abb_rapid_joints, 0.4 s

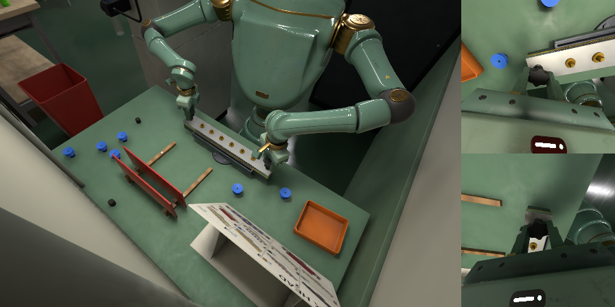R joints 62 55 -75 123 103 -110 -2, 365 -229 957, 0 -1 -100, -97 -23 0, 34. L joints 91 38 -106 106 -123 87 9, 433 163 958, 0 0 -100, -58 -82 0, 34. Torso joints 398. Base. Camera 910 244 1657, -52 -26 -81, -48 88 2
T_ROB_R: MoveAbsJ [62.4,55.0,-75.3,123.5,103.5,-109.6,-1.8], vmax, fine, tool0;
T_ROB_R: g_MoveTo 34.2;
T_ROB_L: MoveAbsJ [90.6,37.5,-105.9,105.6,-123.5,87.5,8.8], vmax, fine, tool0;
T_ROB_L: g_MoveTo 34.2;
Set_torso [398.0];
Set_base [0.0,0.0,0.0];

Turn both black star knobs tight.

T_ROB_R: MoveAbsJ [65.3,56.5,-79.0,124.1,102.3,-106.2,52.4], vmax, fine, tool0;
T_ROB_R: g_MoveTo 0.0;
T_ROB_L: MoveAbsJ [95.9,36.0,-112.9,105.6,-118.3,80.9,-43.6], vmax, fine, tool0;
T_ROB_L: g_MoveTo 24.4;
Set_base [-0.1,-0.1,0.0];
